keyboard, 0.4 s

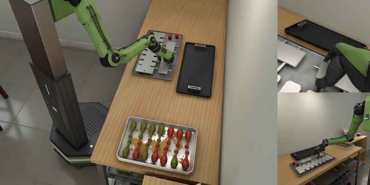R 160 1177 1330, 6 97 24, 97 0 -25, 36, tips 15 11 124, 15 80 125, 6 44 74, -10 40 66. Base. Camera 1200, -1 74 67, 100 1 0

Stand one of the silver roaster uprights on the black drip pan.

> r6 s1 x16 thumb 0 7 -1 index 0 -7 -1 middle 0 0 -4 ring 0 0 -5
